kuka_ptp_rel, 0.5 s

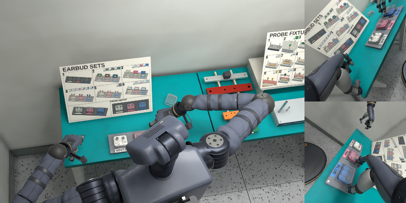R joints 70 70 -102 122 87 -35 -31, 370 -192 67, -2 0 -100, 25 97 -1, 73, tips 15 2 125, 24 90 126, 6 90 125, -10 40 59, -21 39 54. L joints 12 65 -36 128 52 -52 8, 400 215 78, 0 0 -100, -74 67 0, 32, tips 16 -14 108, 16 -79 109, 6 -43 74, -10 -40 66, -21 -39 60. Torso joints 732. Base. Camera -299 273 1659, 44 -26 -86, -39 -92 7

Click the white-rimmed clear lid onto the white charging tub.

R: PTP_REL {A1 1.44, A2 0.50, A3 2.52, A4 -12.28, A5 8.11, A6 0.71, A7 -1.82}
R: GRIP(71.5)
R: SET_thumb({thumb_x 0.0, thumb_y 1.5, thumb_z 0.0})
R: SET_ring({ring_x 0.5, ring_y -0.2, ring_z 2.1})
R: SET_little({little_x -0.4, little_y 0.7, little_z 2.3})
L: PTP_REL {A1 -0.19, A2 0.00, A3 -0.05, A4 -0.13, A5 -0.12, A6 0.26, A7 -0.08}
L: GRIP(31.6)
SET_torso({t1 1.5})
